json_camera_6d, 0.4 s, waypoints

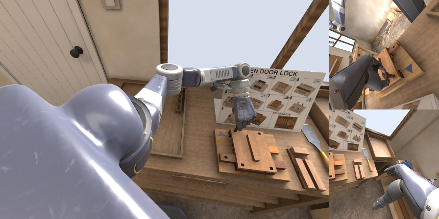R 542 186 251, 0 65 76, 81 -45 38, 96, tips 15 -12 123, 21 106 124, 4 106 125, -13 107 122, -28 104 102. L 333 73 642, 30 68 67, 11 -72 68, 11, tips 15 -29 124, 15 -64 125, 7 -45 63, -10 -42 57, -22 -41 52. Base. Head 54 49. Camera 643, 0 -65 -76
{"right": {"position": [0.542, 0.186, 0.251], "rotation": [-0.590, -0.613, 0.525, 0.808, -0.449, 0.382], "gripper": 0.096, "thumb": [0.015, -0.012, 0.123], "index": [0.021, 0.106, 0.124], "middle": [0.004, 0.106, 0.125], "ring": [-0.013, 0.107, 0.122], "little": [-0.028, 0.104, 0.102]}, "left": {"position": [0.333, 0.073, 0.642], "rotation": [-0.948, 0.132, 0.289, 0.108, -0.723, 0.683], "gripper": 0.011, "thumb": [0.015, -0.029, 0.124], "index": [0.015, -0.064, 0.125], "middle": [0.007, -0.045, 0.063], "ring": [-0.010, -0.042, 0.057], "little": [-0.022, -0.041, 0.052]}, "base": [0.000, 0.000, 0.000], "head": [0.940, 0.863]}

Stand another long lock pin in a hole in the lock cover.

{"right": {"position": [0.542, 0.186, 0.251], "rotation": [-0.590, -0.613, 0.526, 0.808, -0.449, 0.382], "gripper": 0.096, "thumb": [0.015, -0.012, 0.123], "index": [0.021, 0.106, 0.124], "middle": [0.004, 0.106, 0.125], "ring": [-0.013, 0.107, 0.122], "little": [-0.028, 0.104, 0.102]}, "left": {"position": [0.334, 0.071, 0.640], "rotation": [-0.948, 0.132, 0.289, 0.108, -0.723, 0.683], "gripper": 0.011, "thumb": [0.015, -0.029, 0.124], "index": [0.015, -0.065, 0.125], "middle": [0.007, -0.044, 0.072], "ring": [-0.010, -0.040, 0.062], "little": [-0.021, -0.040, 0.056]}, "base": [0.000, 0.000, 0.000], "head": [0.937, 0.863]}
